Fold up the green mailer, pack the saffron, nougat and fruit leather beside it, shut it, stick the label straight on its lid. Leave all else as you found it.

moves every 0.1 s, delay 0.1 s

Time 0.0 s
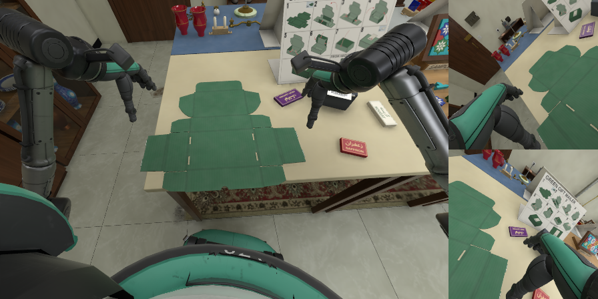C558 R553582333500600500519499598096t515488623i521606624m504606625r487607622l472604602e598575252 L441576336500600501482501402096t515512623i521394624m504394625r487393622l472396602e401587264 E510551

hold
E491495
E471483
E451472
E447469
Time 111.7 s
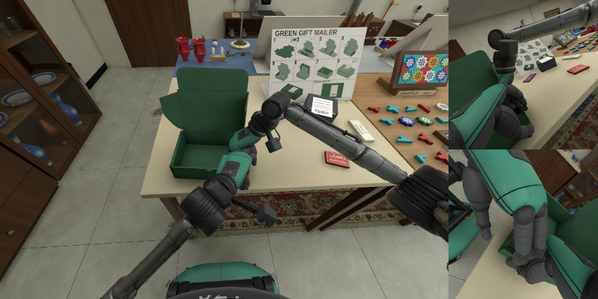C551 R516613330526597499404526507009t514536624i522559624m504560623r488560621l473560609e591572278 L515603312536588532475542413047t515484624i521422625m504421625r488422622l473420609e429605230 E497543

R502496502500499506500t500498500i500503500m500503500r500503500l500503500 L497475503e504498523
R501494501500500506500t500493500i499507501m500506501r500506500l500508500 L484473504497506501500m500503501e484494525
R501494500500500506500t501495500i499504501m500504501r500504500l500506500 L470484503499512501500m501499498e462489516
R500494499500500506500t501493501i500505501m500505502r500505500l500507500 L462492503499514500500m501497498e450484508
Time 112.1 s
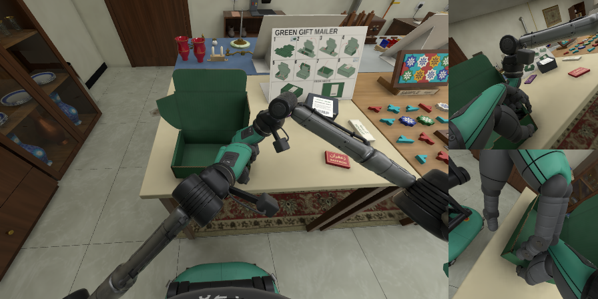C551 R516612329518598499402518507018t514531624i521565625m504565623r488565621l473566609e593572275 L510595312536590526469538413045t515484624i521422625m503425628r488422622l473420609e422603236 E497543

R501493499500500506500t501495500i500502500 L461493504499514500500e448479506
R501487500500500507500t500495500i500503500m500503501r500504500l500503500 L462494505500514500500e448475504
R502481500500500507500t500498500r500502500 L464496505500515501500t500501500r500499500e452472503
R502474500500500507500t500498500i500502500m500502500r500502500l500502500 L471497507499515504500
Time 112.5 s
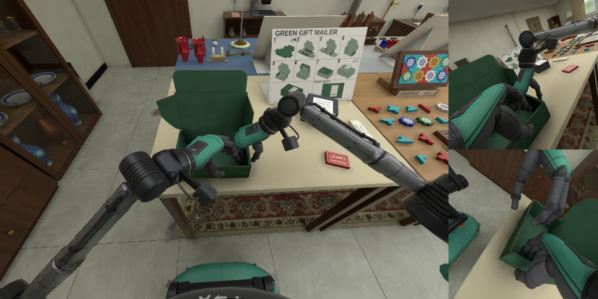C551 R517607329508600500401508506028t515525624i521568625m504569625r488569621l473571609e596571273 L494592314540590518452538421046t515484624i521422625m504422626r488422622l473420609e401593239 E497543

R501471500500500508500t501500500m500500501r500500501l500501500 L478498509499515508500i500499500m500499499r500499500l499499500
R500480500500501509500r500499500 L482500511499515510500
R498490500501502509500t500501500i500499500m500498500r500498500l500498500e508499493 L482500511499515510500t500501500m500499500r500499500l500499500
R497494499501503510500t500504499i500498499m500499499 L482500511499515510500
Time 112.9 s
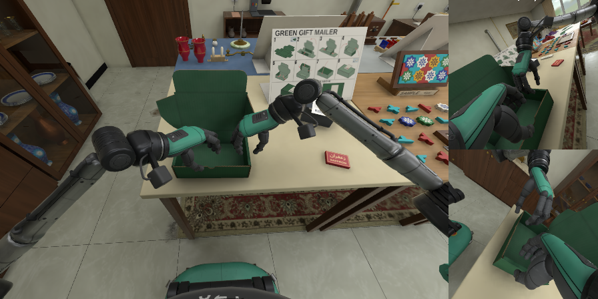C551 R516597329494600501400494508029t515525624i521569625m504569626r488569621l473572609e599570271 L483591319531595509429529435048t515485624i521422625m504421625r488421622l472419609e393583248 E497543

R497494499501503510500t500501500i500498500m500498499r500498500 L482500510499515511500t500501500i500499500m500499500r500499500l500499500
R497494499500502510500t500502500i500499500l500499500 L483499510499515511500
R496495499501502510500t500505499i500498500m500498500r500498500l500498500 L483499510499515511500t500501500i500499500m500499500r500499500l500499500
R496495499501503511500t500499500i500501500m500501500 L482500510500515510500
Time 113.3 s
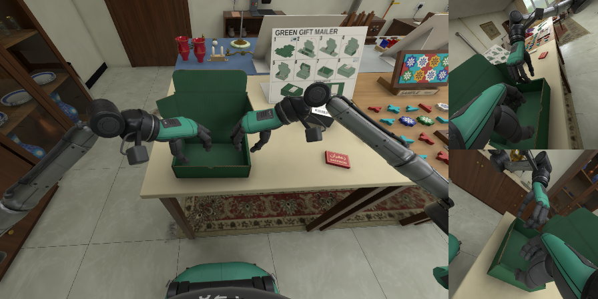C551 R514594329481598502402481511025t515527624i521567625m504567625r488567621l473570609e602571267 L476591323518598503415517450050t515485624i521421625m504420625r488420622l473418609e392577257 E497543

R497495498501502511500t500502500i500499500m500499500r500498500l500498500 L482500510500515510500t500501500i500499500r500499500
R497494498501502510500t500499501 L482499510499515511500
R497495499501502510500i500500501m500500501r500497500l500496500 L484499510499513510500
R499499499501502513500t500505499i500497500m500499500r500497500 L490500506500508506500
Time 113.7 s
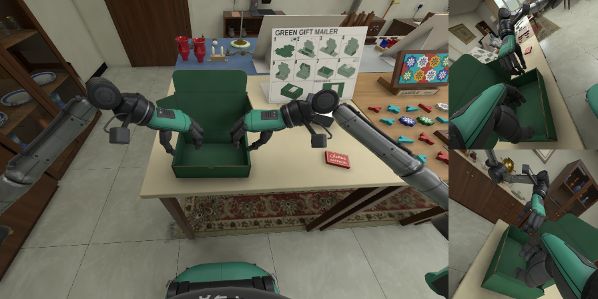C551 R512592328465593506408464514023t515528624i521567625m504566625r488565621l473567609e603573262 L467591328502600500404502473051t514486624i521420625m504420625r488419622l473418609e393573264 E497543

R502504499502501516500t500504500i500496500m500496500r500496500l500496500 L497500502500503502500
R504506499502500517500i500494500m500495500r500496500l500496500
R505506499502500517500t500502501i500495500m500495500r500495500l500495500
R505506499502500517500t500503500i500495500m500495500
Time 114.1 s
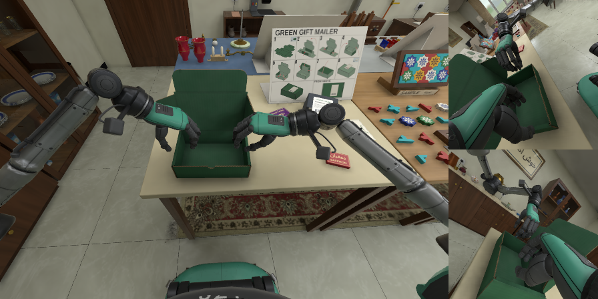C551 R512593328443582509419442512014t515533624i521561626m504561625r488559622l473561609e603579254 L466591328500600500403500475051t514486624i521420625m504420625r488419622l473418609e394572265 E497543

R503507500502500516500t500504500i500495500m500495500r500495500l500495500
R502510500502500510500t500505500i500495500m500495500r500495500l500495500
R502513499i500494500m500495500r500495500l500495500
R501515499500500500500t499505500i500494500m500495500r500496500l500496500
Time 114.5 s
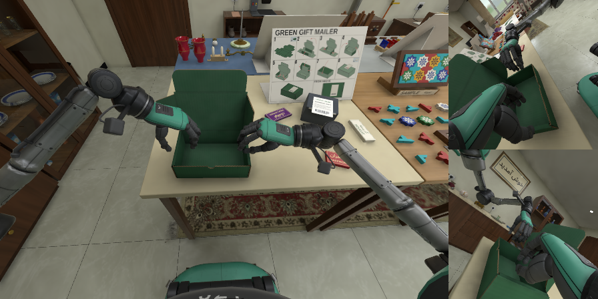C551 R513597328431572511429430511002t516538624i521555626m504555625r488553622l473555609e599585248 L466591328500600500403500475051t514486624i521420625m504420625r488419622l473418609e394572265 E497543

R500517500t499505500m500495500e498502499
R500518500t500502499m500499499
R501518500t501505498i500494498m500498499
R500516499t501505498i499490497m500496499
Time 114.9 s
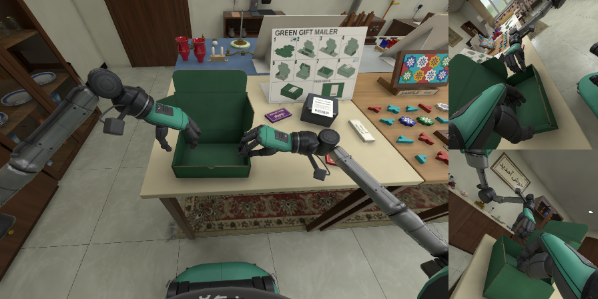C551 R513602328431571511430430510000t515549622i522556627m504553625r488551622l473553609e598587248 L466591328500600500403500475051t514486624i521420625m504420625r488419622l473418609e394573265 E497543

Rt501507498i498487495m500494498
Rt501504498i498487495
Rt501500499i499489496
hold
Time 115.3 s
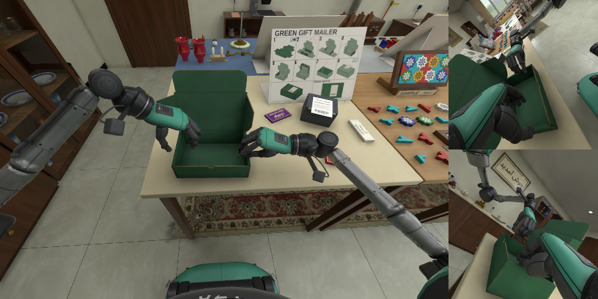C551 R514602328431572511429430510000t515552620i522556627m503552626r488551622l473553609e598587248 L466591328500600500403500475051t514486624i521420625m504420625r488419622l473418609e394573265 E497543

Rt501502498i499488496
hold
R499513500t500501498
R499516500
R498516500t500499499i499489497
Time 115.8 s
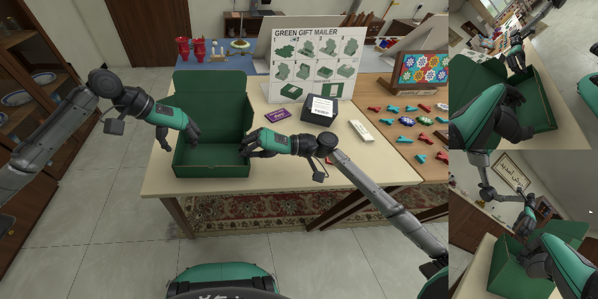C551 R514603328431571511429430510000t515556617i523557627m503552626r488551622l473553609e598587248 L466591329500600500403500475051t514486624i521420625m504420625r488419622l473418609e394573266 E497543

Rt500497500
Rt500495501
R498513501t499487504i498495499m501497499
R498511502t498485505i499497499 L499500502
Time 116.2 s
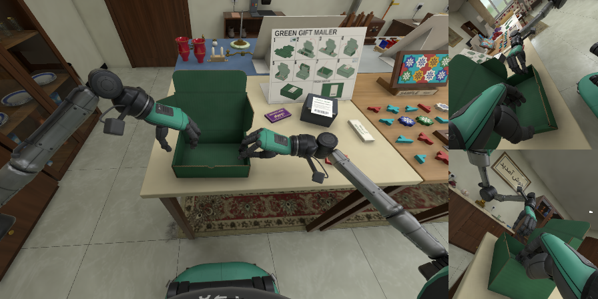C551 R514604328431572511429430510000t515556616i525555627m504552626r488551622l473553609e598587248 L466591329500600500403500475051t514486624i521420625m504420625r488419622l473418609e394573266 E497543

R498502505499498500500 L496501503500502500500
R499491510499496500500 L492501504500503500500
R499480513499495500500t497488503 L491502505500504500500
R499472512500496499500i500499500 L491501504500504500500
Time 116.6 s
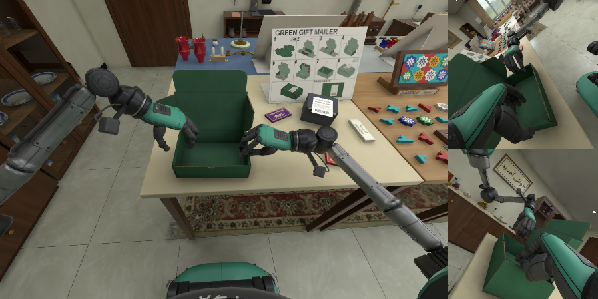C551 R513597331431572507428431507000t515549617i524552626m504548625r488551622l473553609e597586252 L463592329500600500402500480051t514486624i521420625m504420625r488419622l473418609e393572264 E497543

R499470506500497493500t497488503i501503501m500503500r500502500l500502500 L491500502500504500500
R500472501499498486500t497485503i501506501m500507500r500505500l500505500 L491500501500504500500
R505483498499500483500t496478504i501514502m500512501r500511500l498510500e516474515 L491501501500503500500
R509494498499500483500t498489503i500511502m500508501r500506500l500506500e515476510 L491501501500502500500
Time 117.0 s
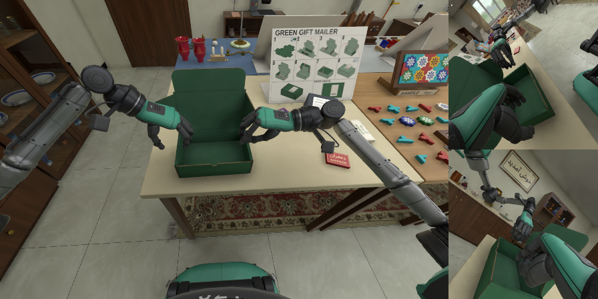C551 R515589332447585504415447507012t512532620i525559628m504557625r488559622l472560609e601578260 L459592330500600500401500485051t514486624i521420625m504420625r488419622l473418609e392571264 E497543

R512499497499500483500t500492502i500512502m500509501r500508500l500508500 L491501499499502500500
R512500497499499483500t502498501i499504499m500505500r500504500l501504500 L490500497
R512501497499499483500t502494501i498506498m500508500r500508500l500508500 L490499496
R512500497499499484500t501500501i498500498m500502500r500502500l500502500 L490499496500501500500
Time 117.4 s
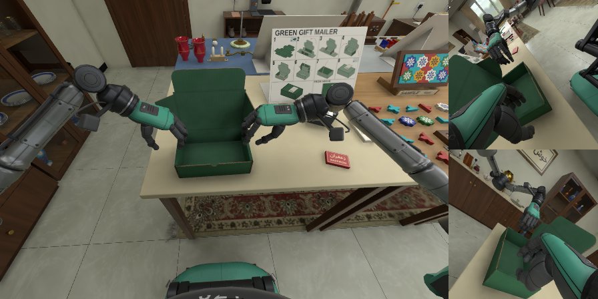C551 R521590331467594503406467507023t513527622i523566628m504564625r488565622l473566609e605570264 L456592329500600500401500486051t514486624i521420625m504420625r488419622l473418609e390570263 E497543

R512500497499500484500t501495501i499505499m500506500r500506500l500506500 L490499496
R511501497499500483500t501498501i499503499m500504500r500503500l500504500 L490499496
R511501497499499483500t501492501i499508499m500509500r500509500l500509500 L491499496
R512501495499498484500t500498501i499503500m500503500r500503500l500503500 L491499496500501500500
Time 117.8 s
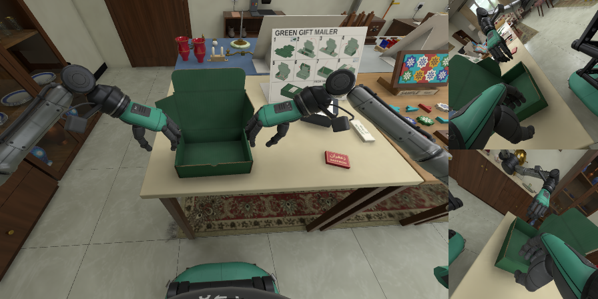C551 R527590330491600501401491507034t514522624i522571626m504571625r487571622l473573609e605565267 L451591328500600500401500487051t514486624i521420625m504420625r488419622l473418609e388570260 E497543

R512505483499496490500t500494501i500506500m500506500r500506500l500506500 L490499496
R515510474500494497500t501491500i500509499m500509500r500510500l500509500 L490499496
R529509483502498500500t501486500i500514499m500515500r500515500l500514499 L491499496
R543504500504504499500t501483500i499516500m500516500r500517500l500515498 L491499496500501500500
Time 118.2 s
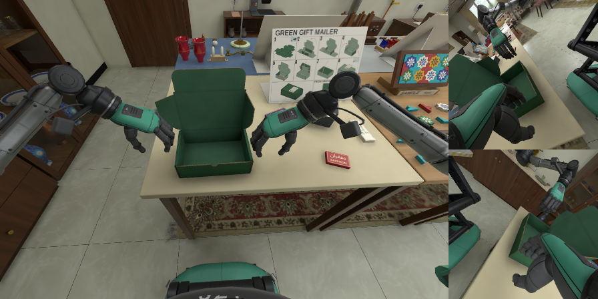C551 R538594322500600502400500503061t515509624i521585626m504585626r487586622l473588609e611562261 L447591326500600500401500488051t514486624i521420625m504420625r488419622l473418609e385569257 E497543

R549502509504506499500t500482500i499516500m500517500r500516500l500514496 L491499496
R550502511504507499500t500485500i500511501m500515500r500512500l500511495 L490499496
R550502511504507499500i500507500r500509500l500507497 L490499497500501500500
R550501510505507499500i500505499 L490499497
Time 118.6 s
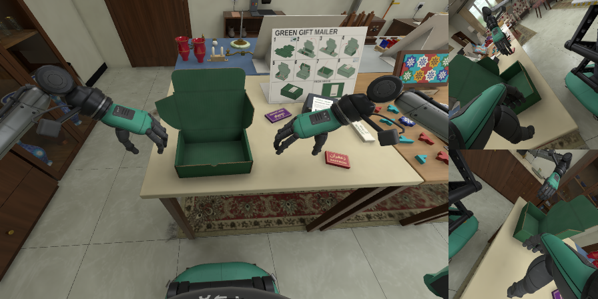C551 R556594326502600508401501512095t515492624i521600626m504602626r487601622l473601604e619552250 L443591325500600500401500489051t514486624i521420625m504420625r488419622l473418609e383567255 E497543

R550502510505507499500t500499500 L490499496
R551502510504507499500 L491499495
R550502510504507499500 L490499496500501501500
R550502510505508499500 L490499497
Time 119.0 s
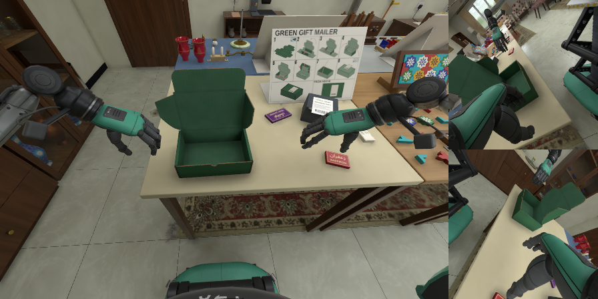C551 R578595331504599514402500522096t515491624i521600626m504603626r487603622l472602604e623541242 L439590323500600501401500490051t514486624i521420625m504420625r488419622l473418609e381566252 E497543

R550502510505508499500i500503499 L490499496499501500500
R547501509504507499500 L491499496
R529501505503504499500 L494500498
R510501502
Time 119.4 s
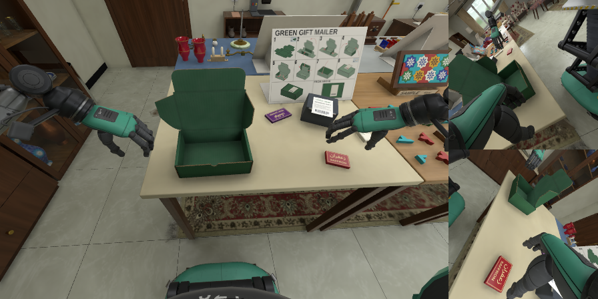C551 R597596334506598520405500531096t515491624i521600626m504603626r487603622l472602604e624533239 L435590322500600500400500491051t514486624i521420625m504420625r488419622l473418609e380565250 E497543

L500500500
hold
hold
hold
L500499499
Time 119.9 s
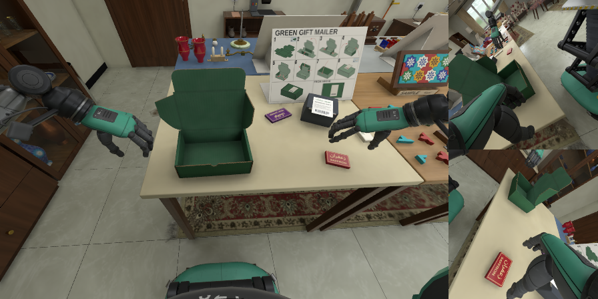C551 R597596334507598520405500531096t515491624i521600626m504603626r487603622l472602604e624533239 L435590322500600500400500491051t514486624i521420625m504420625r488419622l473418609e380565250 E497543

L500499498
hold
hold
hold
R501520499
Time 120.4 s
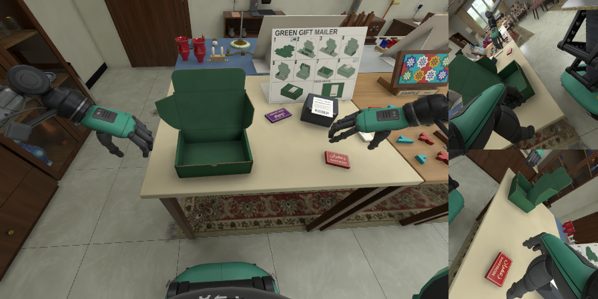C551 R597596334507598520405500531096t515491624i521600626m504603626r487603622l472602604e624533239 L435590321500600500400500491051t514486624i521420625m504420625r488419622l473418609e379564250 E497543

R501540498
R501547498
R501541499
R500529500
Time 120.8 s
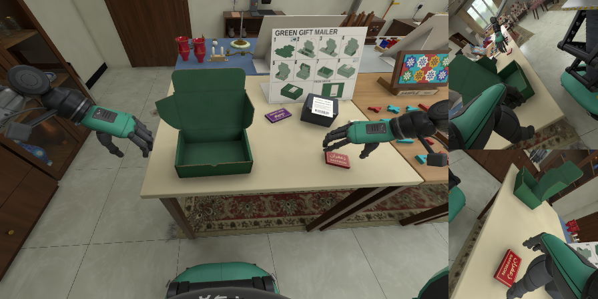C551 R597611334506598520405500531096t515491624i521600626m504603626r487603622l472602604e623542240 L435590321500600500400500491051t514486624i521420625m504420625r488419622l473418609e379564250 E497543

R499517499e498509504
R500507499e500500502
hold
Ri501503499
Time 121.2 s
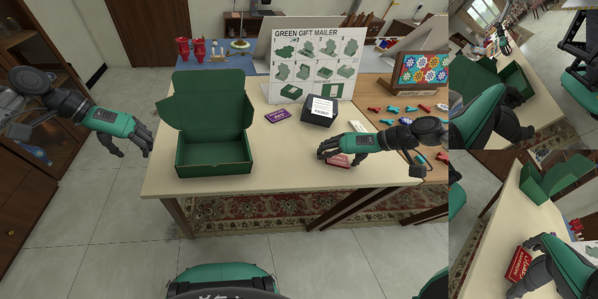C551 R597617334506598520405500531096t515491624i520601626m504603626r487603622l472602604e623543241 L435590321500600500400500491051t514486624i521420625m504420625r488419622l473418609e379565250 E497543

Rt500504501i501501500m500498500r500498500
Rt500506501i501495500m500492500r500493500l500495502
Ri500492500m500496500r500491500l500493503
Rt500504500i500496500m500496500r500496500
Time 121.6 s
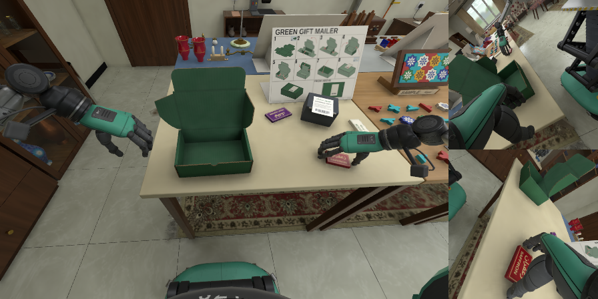C551 R597617334506598520405499531088t515496625i521600625m504597626r487597622l473597606e623543241 L435589321500600500400500491051t514486624i521420625m504420625r488419622l473418609e379564250 E497543

Rt500503500i500494500m500496500r500497500
Rt500503500
Ri500497501m500500499 L501500500
Rt501510501i500493501m500499500
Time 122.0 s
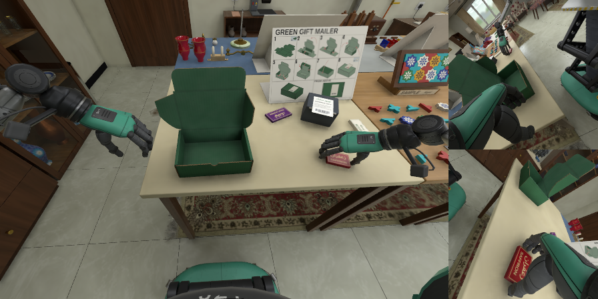C551 R597617334506598520405499531084t515497624i520598625m504594625r487594622l472595607e623543241 L435589321500600500400500491051t514486624i521420625m504420625r488419622l473418609e379564250 E497543

Rt501517501i500489501m500496500
Rt501518501i500488501
Rt501516500i500490501m500495500
Rt501505500i501495501m500497500r500493500l500494503
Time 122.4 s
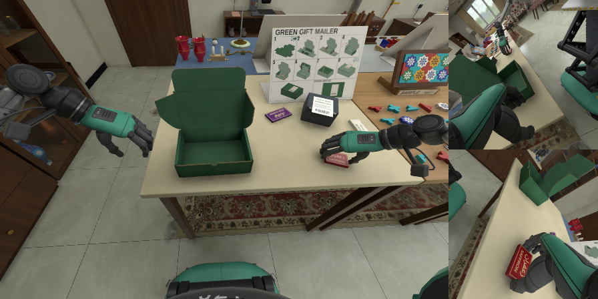C551 R597616334506598520405500531071t514506625i520592625m504593625r487594622l472595607e623543241 L435590321500600500400500491051t514486624i521420625m504420625r488419622l473418609e380564250 E497543

R500504499499499500500t501507500i501493501m500495500
Rt501512500i501491501m500494500
Rt501513500
Rt501514499i501491500
hold
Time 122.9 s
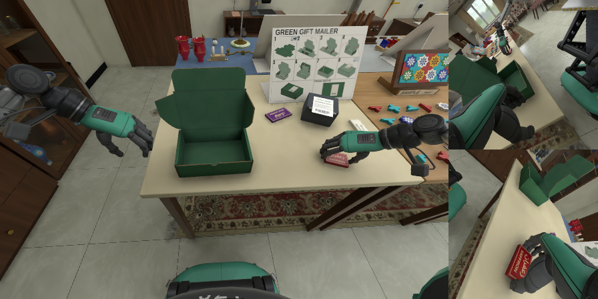C551 R597616334506598520405499531071t514506625i520592625m504592625r487588622l473589609e623543241 L435590321500600500400500491051t514486624i521420625m504420625r488419622l473418609e380564250 E497543

hold
Rt501516499i501489500m500492499r500497500l500498500
hold
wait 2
R501482499
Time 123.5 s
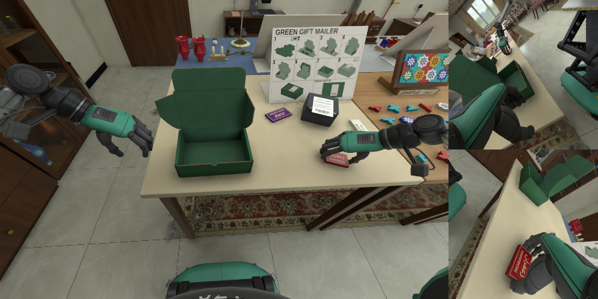C551 R597616334506598520405499531071t515506625i520591625m504591625r487587622l473584611e623543241 L435590321500600500400500491051t514486624i521420625m504420625r488419622l473418609e380564250 E497543

R501461499
R500447501
R496449500
R479467497498497500500t500518499l499502499
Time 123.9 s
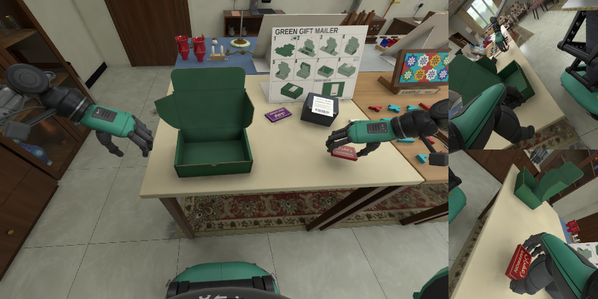C551 R597600334506598520405500531070t515506625i521591625m504591625r487585622l473584611e624533239 L435589321500600500400500491051t514486624i521420625m504420625r488419622l473418609e379564250 E497543

R461488495496493501500
R452498494495491501500
R451498495495491501500
R451498494495492501500
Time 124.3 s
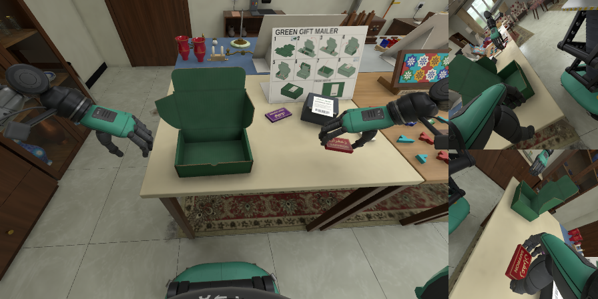C551 R578594331504599514402501519070t515506625i521591625m504591625r487585622l474582611e623543243 L435589321500600500400500491051t514486624i521420625m504420625r488419622l473418609e379564250 E497543

R451497493495492501500
R450497493495491501500
R450498494496491501500e484523525
R451498494496492501500
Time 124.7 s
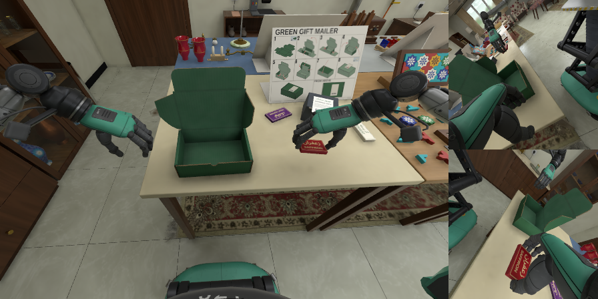C551 R556594329501600507400501507070t515506625i521591625m504591625r487585622l474582611e617555253 L435590321500600500400500491051t514486624i521420625m504420625r488419622l473418609e379564250 E497543

R451498494495492501500
R451499493495491501500
R451498494497492501500
R452498497502500500500
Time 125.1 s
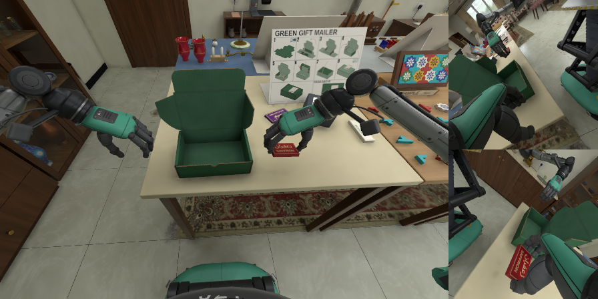C551 R535594326500600501400500495070t515506625i521591625m504591625r487585622l473582611e607564265 L435590321500600500400500491051t514486624i521420625m504420625r488419622l473418609e379565250 E497543

R454499499506507500500
R455499500509510500500
R455499500510511500500
R454500501510511501500i499489500l499504498
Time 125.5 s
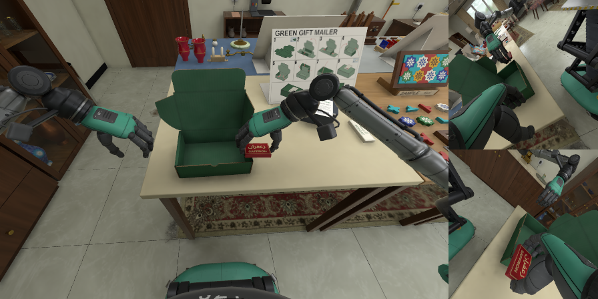C551 R518594327502599510400501505070t515506625i521591625m504591625r487585622l473582611e600568271 L435590321500600500400500491051t514486624i521420625m504420625r488419622l473418609e379564250 E497543

R455502503509510501500
R462511515506507500500
R470521527
R483529525
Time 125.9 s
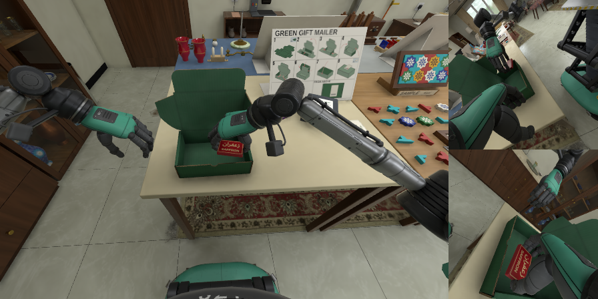C551 R499598334504598520402501517070t515506624i520590625m504591625r487585622l473583611e588573279 L435590321500600500400500491051t514486624i521420625m504420625r488419622l473418609e380565250 E497543

R494532516501500501500
R501534510
R502533508
R501527505
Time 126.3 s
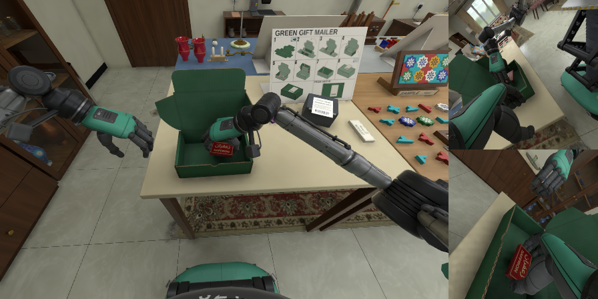C551 R497610339504598520402500517070t515506624i520590625m504591625r487585622l473583611e585577277 L435590321500600500400500491051t514486624i521420625m504420625r488419622l473418609e379565250 E497543

R500519501
R500510500
hold
hold
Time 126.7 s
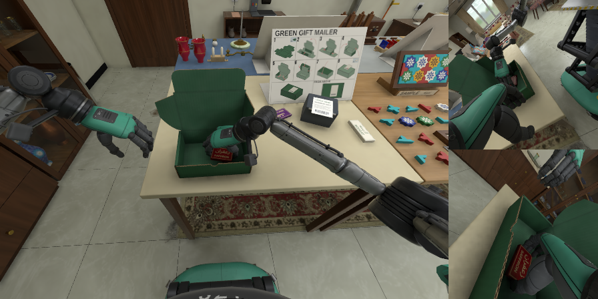C551 R497616340503598521401499517070t515505624i520590625m504591625r487585622l473583611e585579277 L435590321500600500400500491051t514486624i521420625m504420625r488419622l473418609e379565250 E497543

hold
Rt500513500i500493501m500495500r501500500l500499500
Rt500505500i500498500m500498500l500501500
Rt500499500i500501500m500501500r500501500
Rt500499500i500501500m500501500r500502500l499504499
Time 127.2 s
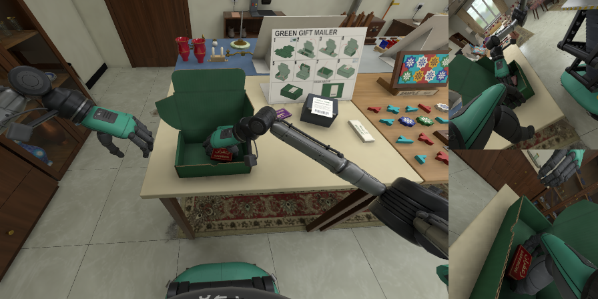C551 R497616340503598521402499517072t515504624i520591625m504591625r487585621l474582611e585578276 L435590321500600500400500491051t514486624i521420625m504420625r488419622l473418609e379565250 E497543

Rr500501500
Rt500499500i500501500m500501500r500502500
Rt500496500i500505500m500504500r500506500l499506499
Rt501490500i500509500m500508500r500515500l500509498
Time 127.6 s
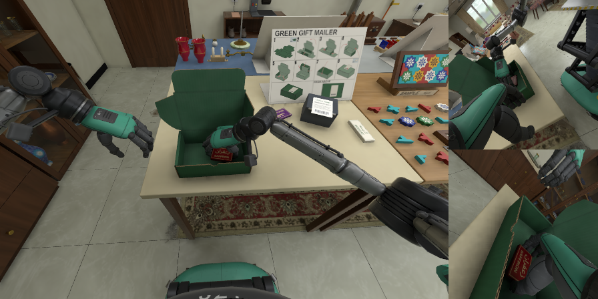C551 R497617340503598521402499517076t514503624i520593625m504593625r487587621l474582611e585579276 L435590321500600500400500491051t514486624i521420625m504420625r488419622l473418609e379565250 E497543

Rt501490500i501509500m500505500r500515500l499512496
Rt502491499r500507500
Rl499508497
Rt500505501i501498501m500499500r500498500l499506498
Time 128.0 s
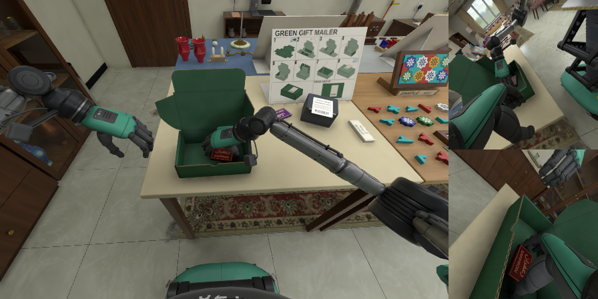C551 R497617340503598521402499517093t515492624i521601625m504598625r487600621l473595607e585579276 L435590321500600500400500491051t514486624i521420625m504420625r488419622l473418609e379565250 E497543

Rt500514502i500493501m500497500
Rt500521503i500489502m500495500
hold
Rt501511501i500494501
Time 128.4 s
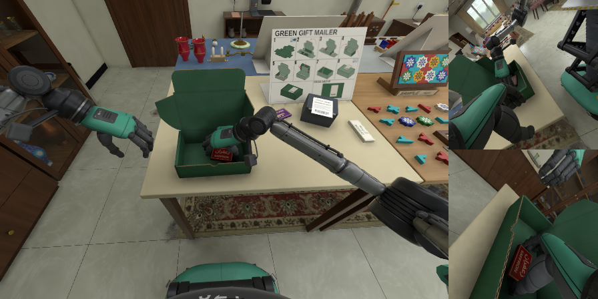C551 R497616340503598521402500517077t514503626i520595626m504595625r487599621l472598606e585578277 L435590321500600500400500491051t514486624i521420625m504420625r488419622l473418609e379565250 E497543

Rt502503500i500498500m500501500
Rt502499499i501500499r500493500l500496502
Rt502498499i501501499
R501500500t501495499m500502500r500502500l500502499 L499500500
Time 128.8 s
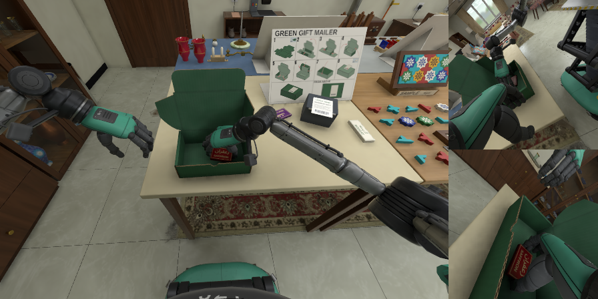C551 R497616340503598521402500517076t514504625i521594626m504595625r487593621l472594607e585578277 L435590321500600500400500491051t514486624i521420625m504420625r488419622l473418609e379565250 E497543

R502480500i500502500 L497500495500499500500
R502459499t501495500m500502500e505485511 L495499490
R504457489t501495500i500503500m500502500 L493499487500498500500
R506468477 L493499486500498500500
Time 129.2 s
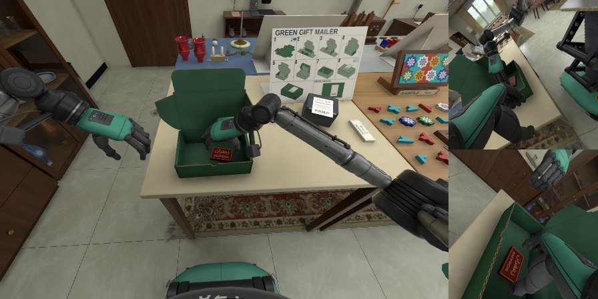C551 R498604338503598521402500517085t515498625i521597626m504597625r487599621l473597606e587574279 L433590318500600500401500489051t514486624i521420625m504420625r488419622l473418609e377562245 E497543

R508473472 L493499486500498500500
R511476474499499500500 L494499487500498500500
R525484484496496500500 L494499487500498500500
R542493494492492500500 L493499487500498499500
